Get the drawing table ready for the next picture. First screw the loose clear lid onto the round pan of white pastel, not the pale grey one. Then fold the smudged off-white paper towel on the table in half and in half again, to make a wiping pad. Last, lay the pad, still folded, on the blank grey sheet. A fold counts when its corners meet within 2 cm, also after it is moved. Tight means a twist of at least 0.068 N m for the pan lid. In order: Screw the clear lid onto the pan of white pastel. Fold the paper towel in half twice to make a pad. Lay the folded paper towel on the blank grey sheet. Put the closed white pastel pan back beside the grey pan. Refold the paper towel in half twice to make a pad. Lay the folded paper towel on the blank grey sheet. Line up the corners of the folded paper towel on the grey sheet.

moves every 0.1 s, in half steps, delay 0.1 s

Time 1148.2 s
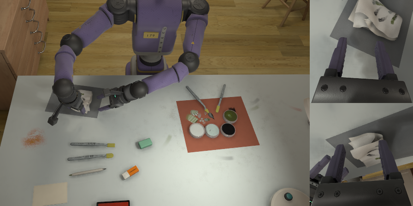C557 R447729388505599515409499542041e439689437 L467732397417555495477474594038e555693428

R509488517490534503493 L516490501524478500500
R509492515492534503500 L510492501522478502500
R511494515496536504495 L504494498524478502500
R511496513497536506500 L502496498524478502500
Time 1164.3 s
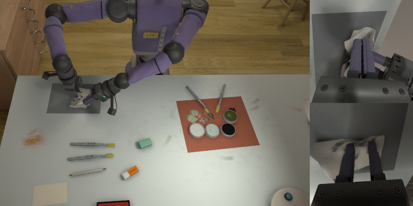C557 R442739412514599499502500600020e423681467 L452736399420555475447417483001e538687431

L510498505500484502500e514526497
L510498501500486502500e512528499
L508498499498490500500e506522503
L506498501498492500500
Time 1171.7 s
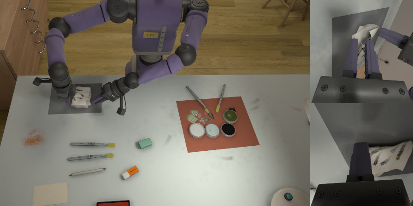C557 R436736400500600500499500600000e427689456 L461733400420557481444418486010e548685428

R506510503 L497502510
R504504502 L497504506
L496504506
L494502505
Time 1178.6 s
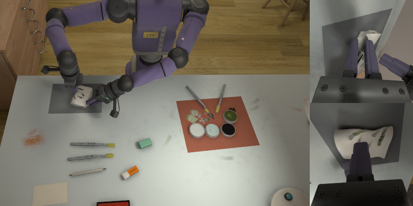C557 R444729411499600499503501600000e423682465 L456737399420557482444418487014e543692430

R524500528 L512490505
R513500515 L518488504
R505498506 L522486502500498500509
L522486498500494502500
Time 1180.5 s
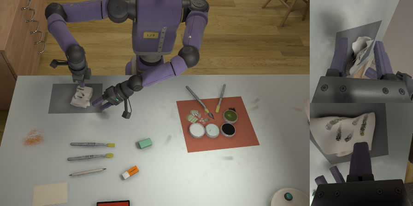C557 R448729416500600500505500600000e423681467 L465732393421554473448416483039e552686427

hold
R504498504500502500500
R509502507500506500500
R515506511500510500500
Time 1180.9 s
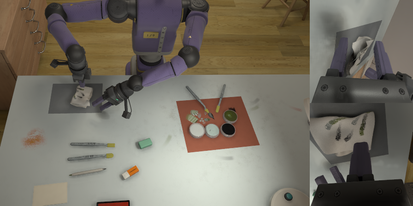C557 R449730417500600500507500600000e423681467 L465732393421554473448416483039e552686427

R523512516500516500500
R529514519500518500500
R521514514500512500500
R511514507500506500500
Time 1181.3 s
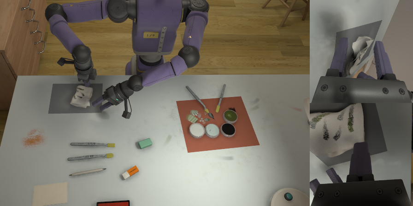C557 R454733419500600500518500598000e423681467 L465732393421554473448416483039e552686427

R506514504
R502514504
R502514504
R502514502
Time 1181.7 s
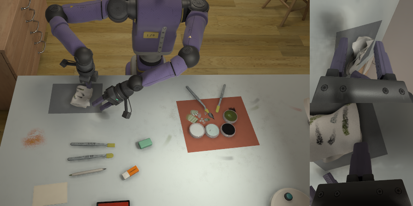C557 R454736420500600500519500598000e423682466 L465732393421554473448416483039e552686427

R502514502
R502512502
R502510504
R502508502
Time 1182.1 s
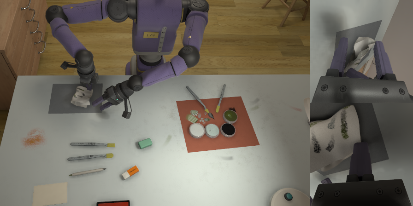C557 R454739420500600500519500598000e423683466 L465732393421554473448416483039e552686427

hold
R502500502
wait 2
R502498502
R502494502
R502488502
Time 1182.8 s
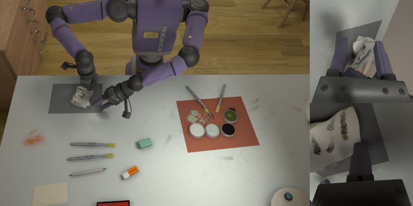C557 R454740420500600500519500598000e423683466 L465732393421554473448416483039e552686427

R502482502
R502482502
R502482502
R502482502
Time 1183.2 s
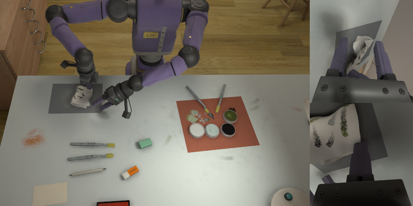C557 R454736420500600500519500598000e423682466 L465732393421554473448416483039e552686427

R500482502
R496478498500496500500
R489474493500492500510
R479476488500490500500
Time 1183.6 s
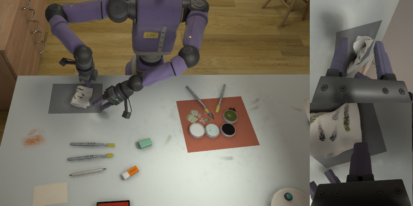C557 R453732419500600500517500599000e423681467 L465732393421554473448416483039e552686427

R469482483500490498533
R460490478498492496500
R454496474498492496536
R452500474499494494500
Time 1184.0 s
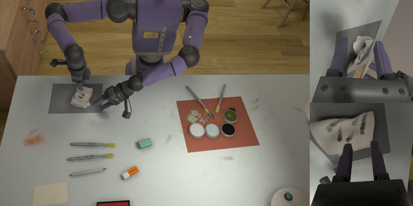C557 R445729414503600500510500599040e423681467 L465732393421554473448416483039e552686427

R452500474499494494519
R462500481
R475500488498498500500
R488498495500498500500
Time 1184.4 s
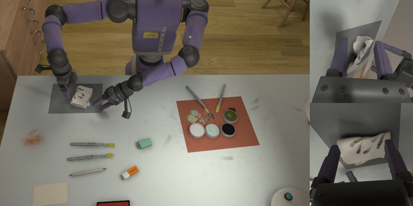C557 R436729409507600500506500600066e423682465 L465732393421554473448416483039e552686427

hold
hold
R511502513498502502485
R520504526500506504460
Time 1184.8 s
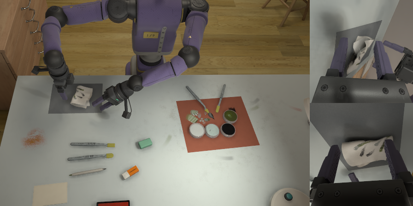C557 R435729408507600500506500600066e423682465 L465732393421554473448416483039e552686427

R529506541501510506460
R536508549501512508460
R536512547499512506466
R531516539500510504500
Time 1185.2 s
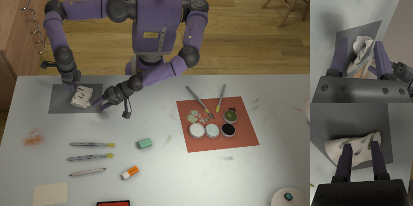C557 R441731417502600500513500599013e422677471 L465732393421554473448416483039e552686427

R522520528502508502500
R515522515502506500500
R509520509500504500500
R505516506
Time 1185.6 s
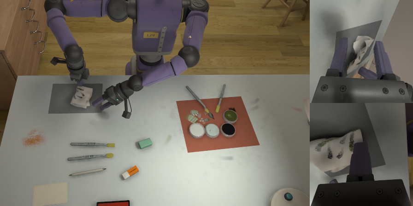C557 R445736422500600500519500598000e422677472 L465732393421554473448416483039e552686427

R504512504
R502512502
R502510502
R502506502
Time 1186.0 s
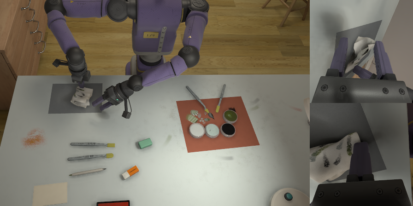C557 R446739422500600500519500598000e422677471 L465732393421554473448416483039e552686427

hold
hold
hold
hold
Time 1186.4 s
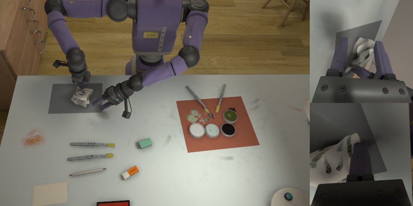C557 R446740422500600500519500598000e422677471 L465732393421554473448416483039e552686427

R502494502
R502488502
R504482502
R508480501
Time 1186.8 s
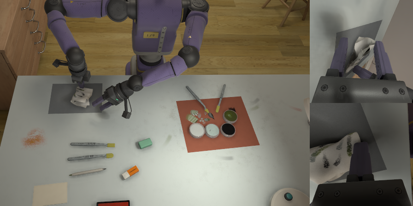C557 R446738422500600500519500598000e422677471 L465732393421554473448416483039e552686427

R518486500
R524494496
R518502498
R510508501
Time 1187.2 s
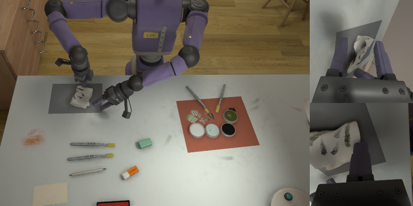C557 R450736421500600500519500598000e422679469 L465732393421554473448416483039e552686427

R504512502
R502514502
R502510502
R502506502
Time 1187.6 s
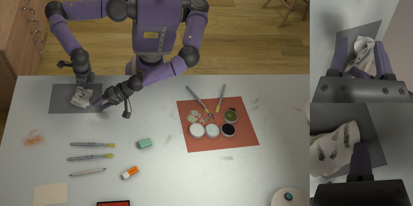C557 R450739421500600500519500598000e422680469 L465732393421554473448416483039e552686427

R502504502
hold
hold
hold
R502496502
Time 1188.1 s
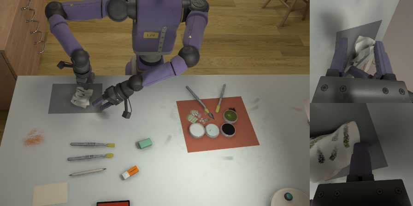C557 R450740421500600500519500598000e422680469 L465732393421554473448416483039e552686427

R502492502
R502486502
R500478502
R500476502
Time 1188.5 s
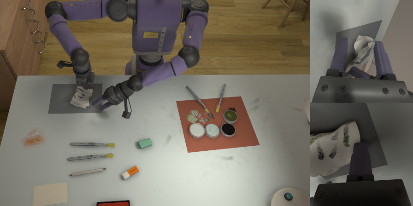C557 R450738421500600500519500598000e422679469 L465732393421554473448416483039e552686427

R498476502500498500500
R490472495500494500500
R483470487500490500522
R472478479500488498500
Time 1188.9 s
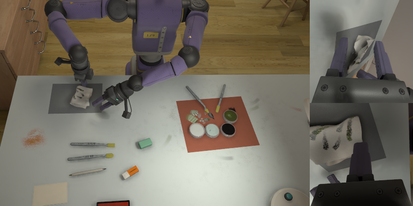C557 R448732420500600500516500599000e422678469 L465732393421554473448416483039e552686427

R464486471498490496540
R459492466499492494540
R457494464499492494540
R464496471498494496531
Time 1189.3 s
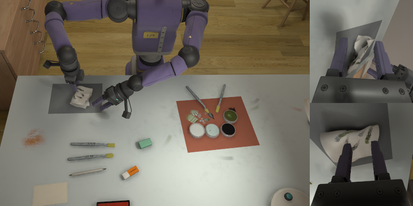C557 R440729412505600500509500600042e423681467 L465732393421554473448416483039e552686427

R474498480500496496500
R487498491
hold
R502498502498500502500
